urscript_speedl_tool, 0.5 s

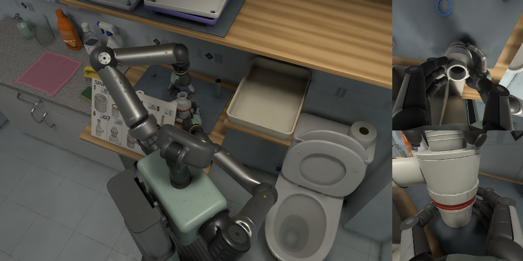R -111 1293 982, -33 21 92, 94 -1 34, 61, tips 0 -44 145, 23 38 147, 0 35 146, -23 34 146. L -116 1186 987, -3 100 -5, 92 1 -39, 48, tips 0 32 145, 23 -27 146, 0 -34 147, -23 -26 146. Base. Camera 1339, -4 83 55, 100 4 0

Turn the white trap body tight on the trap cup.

speedl(in_tool([0.000, 0.000, 0.000, 0.00, 0.00, 0.00]), a=5) # right
rq_move(163) # right
set_thumb([0.000, 0.000, 0.000]) # right
set_index([0.000, 0.000, 0.000]) # right
set_middle([0.000, 0.000, 0.000]) # right
set_ring([0.000, 0.000, 0.000]) # right
speedl(in_tool([0.002, -0.003, 0.000, -0.12, -0.02, -2.03]), a=5) # left
rq_move(149) # left
set_thumb([0.000, 0.000, 0.000]) # left
set_index([0.000, -0.003, 0.000]) # left
set_middle([0.000, 0.007, 0.000]) # left
set_ring([0.000, -0.003, 0.000]) # left
set_base([0.000, 0.000, 0.000])
